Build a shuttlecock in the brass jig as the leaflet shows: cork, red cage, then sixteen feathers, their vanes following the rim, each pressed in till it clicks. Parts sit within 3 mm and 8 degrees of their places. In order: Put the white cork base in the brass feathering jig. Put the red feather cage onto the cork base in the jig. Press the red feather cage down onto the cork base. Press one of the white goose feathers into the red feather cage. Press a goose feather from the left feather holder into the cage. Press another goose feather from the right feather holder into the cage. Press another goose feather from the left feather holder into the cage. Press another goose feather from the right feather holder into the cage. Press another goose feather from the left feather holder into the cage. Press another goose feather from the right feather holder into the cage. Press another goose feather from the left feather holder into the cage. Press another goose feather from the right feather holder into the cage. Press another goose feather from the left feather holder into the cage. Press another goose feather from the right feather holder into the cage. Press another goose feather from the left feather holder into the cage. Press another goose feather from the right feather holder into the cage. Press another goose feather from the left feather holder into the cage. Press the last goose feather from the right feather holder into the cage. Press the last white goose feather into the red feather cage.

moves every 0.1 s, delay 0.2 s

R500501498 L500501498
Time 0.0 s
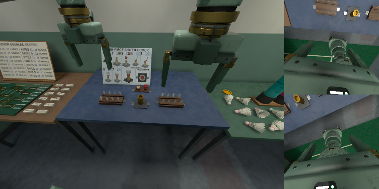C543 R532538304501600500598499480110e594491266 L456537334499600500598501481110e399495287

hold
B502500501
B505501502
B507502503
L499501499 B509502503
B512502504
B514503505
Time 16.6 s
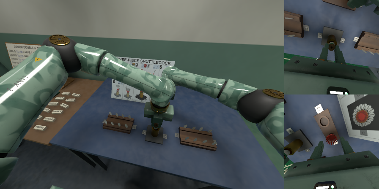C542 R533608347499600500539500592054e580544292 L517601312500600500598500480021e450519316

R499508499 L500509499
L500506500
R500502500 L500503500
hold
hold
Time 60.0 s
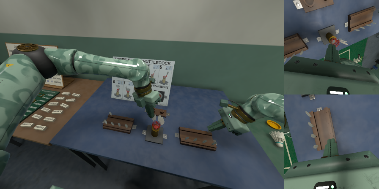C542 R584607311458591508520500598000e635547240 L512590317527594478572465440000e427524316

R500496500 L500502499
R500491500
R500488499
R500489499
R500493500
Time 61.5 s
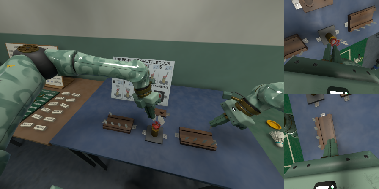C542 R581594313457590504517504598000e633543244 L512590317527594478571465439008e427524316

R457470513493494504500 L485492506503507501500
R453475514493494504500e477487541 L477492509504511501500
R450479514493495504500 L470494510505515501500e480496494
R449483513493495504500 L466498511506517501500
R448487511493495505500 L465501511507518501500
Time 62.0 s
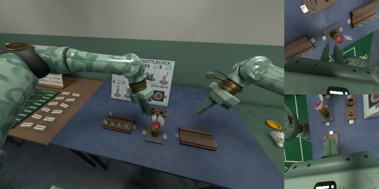C542 R558579320451586488507518598000e623537264 L502586321523595479561469427016e420522314

R447491510493495505500 L465504510507518501500
R447494509494495505500 L465506510507518501500
R448499506494495504500 L465507510506518502500
R454506500495496504500 L465508510506518502500
R463512495496497503500 L466510509507518501500
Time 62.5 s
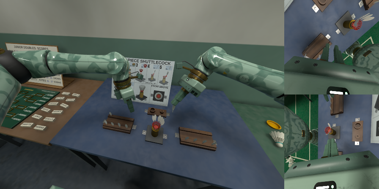C542 R530575325446579472496531595000e603536282 L484588327516598484533480408016e408525310

R477515493498499502500 L467512508507518501500
R488515492499500501500 L467512508507518502500
R495513493 L467514509507518502500
R498511495 L468515508506517501500
R499508496 L471516507505515501500
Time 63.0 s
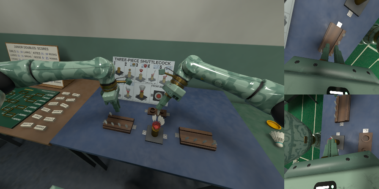C542 R518582322445576467492535593000e597542286 L466595331510599492500492400016e396532304

R500505497 L476516506505513501500
R501503499 L484513504504508501500
L491508502502504501500
L496504500
hold
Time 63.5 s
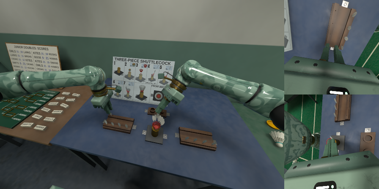C542 R518585321445576467492535593000e598544285 L455602334507600497480498402016e389537298

R500499499
hold
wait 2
R500500499 L499501501
L498502503501500501500
R500501499500499500500 L497505506501500502500
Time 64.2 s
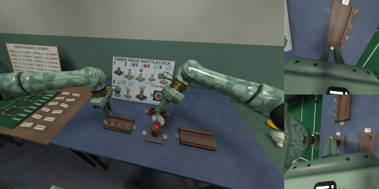C542 R518585321445576467492535593000e598544285 L454603334507600497480498402016e389537298

R500502499 L497508507501500503500
R500503498 L497509506501500503500
R500504497 L498508503
R500505497 L499506501
R500506497 L500504500500500500484
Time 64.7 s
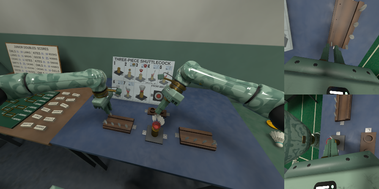C542 R518586320445576466491535593000e598545285 L453606337503600498480499402016e391538300

R499505497 L500502500
R499504498
R500503499
R500502499
hold
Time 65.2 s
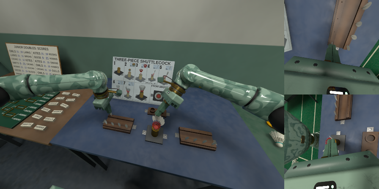C542 R518589319445576466491535593000e598546285 L453608337503600498480499402000e391539300

R499502498500500500500
Re502498500
hold
hold
R500501499500500500510 L500499499
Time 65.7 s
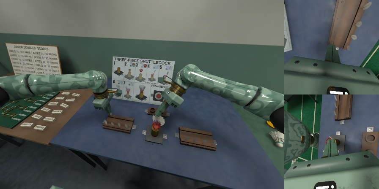C542 R518588319445576467491534593000e598545285 L453607337503600498480499402000e391539300

R500500499500500500509 L500496499
R499498500 L501490500500498500500e500492500
R500495501 L502484499499495500500e500488500
R503493500501500499500 L504478498497490499500
R506491499501501497508 L507475497496486498500
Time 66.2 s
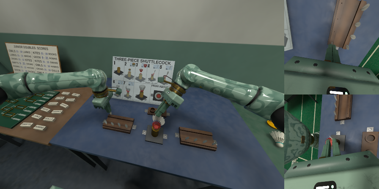C542 R518588319445576467491534593008e598545285 L453604337503600498483498401000e391536300

R514492494503502494500 L512473496496483498500
R523494488506503490500 L517474494495482498500
R531500482508505487500 L521476492495481498500
R534506478509505485500 L522478491495481498500
R534512476509505484500 L524481491495482498500
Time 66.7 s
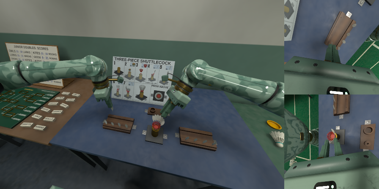C542 R527585315454586476500527596016e607538280 L460591335508599492514491401000e394529302

R533516477508505483500 L525483491495482498500
R533520478508505483500 L526485490496482498500
R531522479509505484500 L527486489496482497500
R527523481508505486500 L527488489495481497500
R522522485506504488500 L528489489495481498500
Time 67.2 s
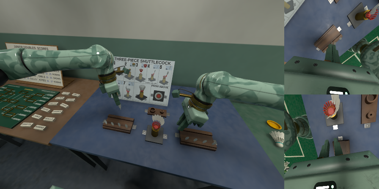C542 R545594304480598495515508598016e618534270 L474582330515598489546483413000e400522305

R515516491503502492500 L528491489495482498500
R509510496502501496500 L529493488495482497500
L529494488496481497500
R501501499 L529496487496481497500
L529499487495482497500e515490504
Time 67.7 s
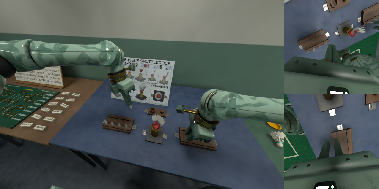C542 R552602299491600502520500598016e621535266 L489578325523596487572474435000e408518308

L528501488495482497500e518492505
L528505487496483498500
L526509487496484498500
L521513489497488498500
L516514491498492498500
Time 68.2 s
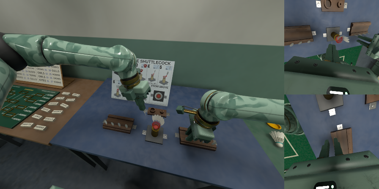C542 R552602299492600502520500598016e621535267 L504580318530595489587467464000e417514311

L510513494
L505510496
L502507498
L501504498
L501501499
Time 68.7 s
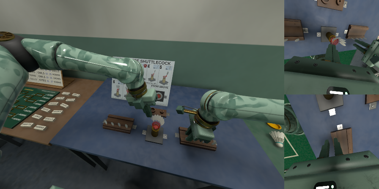C542 R552602299492600502520500598016e621535267 L509586316533594489589466471000e421517313

hold
hold
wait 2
R501501500 L500500500500500501500
R503503501500500501500 L500500500501500502500
R506505503500500503500 L500500500
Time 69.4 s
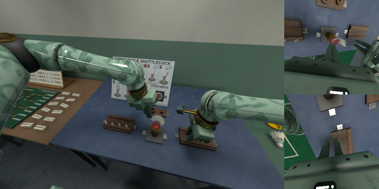C542 R552602300492600502520500598016e621536267 L509586315532594489589466471000e422517313

R508506505501500503500 L500500500501500502500
R507507504501500503500 L500501500
R505508503 L501502500
R503507501 L501503499
R501506500 L501504498
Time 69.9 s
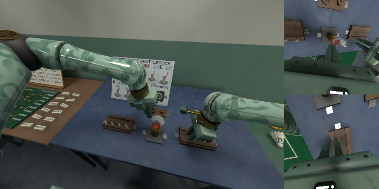C542 R555606302487599503519500598016e624539263 L510587316530595490590469470000e423516314

R500503500 L501506497
R499501500500500500484 L501507498501499499500
L501505498
R500500499 L501503499
L501502499
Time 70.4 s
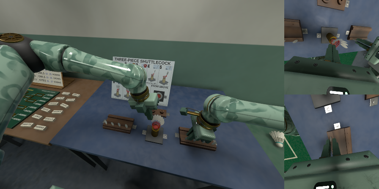C542 R556608302487599502520500598000e624540263 L510590315531595491590468471000e424517314

L500502499
hold
hold
hold
hold
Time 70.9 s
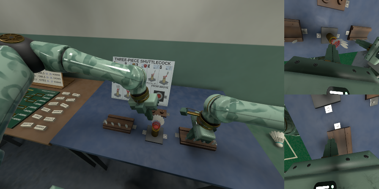C542 R556608302487599503520500598000e624540263 L510590315531595492590468471000e424517314

L500501499500500500510
L500500499500500500509
L500498500
L499496501
L497494501500502500500
L495492501501505501508
R500499500 L492491501502509501500
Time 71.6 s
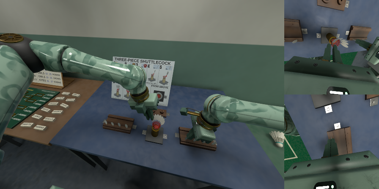C542 R556608302487599503520500598000e624540263 L510589315531595491590468471008e423517314

R500498500 L489492501503513501500
R500495499 L487494500504516501500
R499490499501500500500 L486497499505518502500
R497482499503499499500 L485500499505519502500
R493474498504497498500 L485502498504519502500
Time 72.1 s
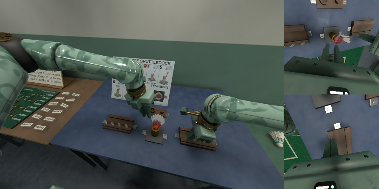C542 R556606301487599503520500598000e624539263 L505586315527596490582471450016e419517313

R485466495505495497500 L485504498504518501500
R477461493507494496500 L485506498505518501500
R469461492509493495500 L485507498505519502500
R462465492509493495500 L486507498504519502500
R456472494508493495500 L487507498504518502500
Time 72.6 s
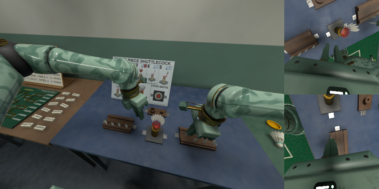C542 R548590300491599512512489599000e619527268 L497588315521597490560479423016e414521312

R452479496508493495500 L487508498505518502500
R452489500509493495500 L488509498505519502500
R457499505508493496500 L488509498504519502500
R469509510506495497500 L489509499504518501500
R481516512504497499500 L489510499505518501500
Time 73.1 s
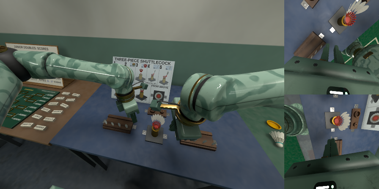C542 R524579298498596527497473596000e595513283 L490592314514599491530487406016e411525311

R492516510502498500500 L490511498505518502500
R498512507 L490511498505518502500
R501507504 L490511499504518502500
R501505502 L490511500504517501500
L491511500503513501500
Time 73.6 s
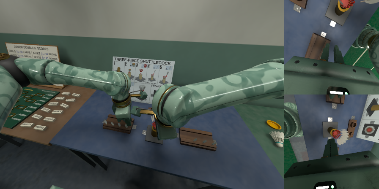C542 R517585303499595532492468595000e588518288 L484598313509599495497495400016e408529310

L493509500502508501500
L496506500
hold
hold
hold
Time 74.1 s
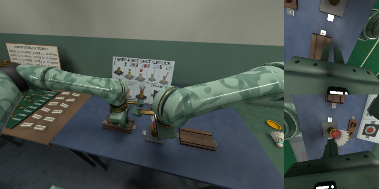C542 R517586303499595532493468595000e589519288 L481603313507600497481498402016e406532310

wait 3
R500499500499500501500 L499501501
R500499501 L497502503500501499500
R501499502497500502500 L496504505500501497500
R501498502496500503500 L494506507500500497500
R501498502 L495508507500500497500
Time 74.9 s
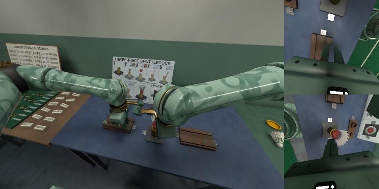C542 R517586303498595531493469595000e590520287 L480603314508600497480499402016e404534309

R500499502498500502500 L497508505
R500501501499500501500 L498507502500500499500
R500503500 L499505501
R500504500 L500503500
R499505500501500499500 L500501499500500500484
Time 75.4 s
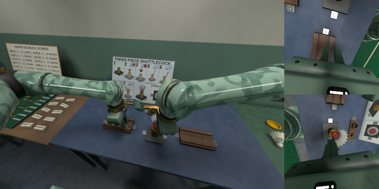C542 R518586305495596527494473596000e592521287 L478607317512599497480499402016e402537307

R499505500503500498500 L500500499
R499505499504499498500
R500504499
R500504500502500499500
hold
